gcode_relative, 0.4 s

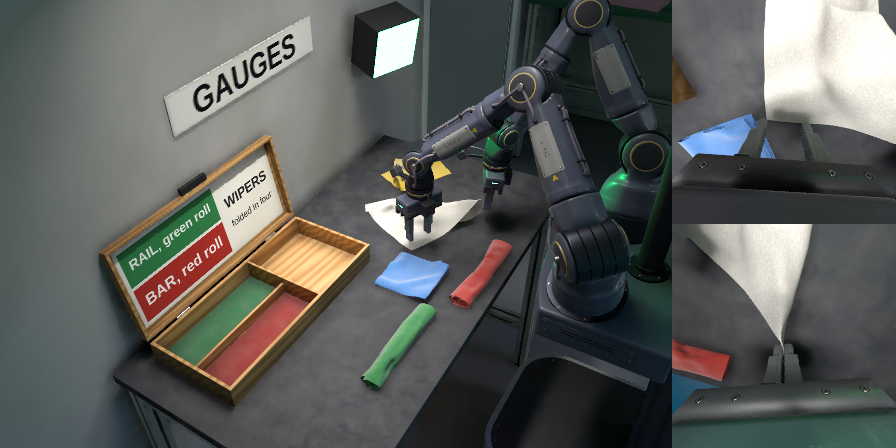R 389 -104 57, 8 3 -100, 43 -91 0, 2. L 496 75 46, 0 1 -100, -41 -91 0, 45. Base. Camera -94 1193 1068, 48 -63 -62, -82 -56 -7

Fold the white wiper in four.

T1 G91 G1 X0.0 Y0.0 Z0.0 A0.0 B0.0 C0.0 S0.2
T2 G91 G1 X-0.7 Y0.7 Z-24.6 A0.0 B0.1 C0.5 S44.9
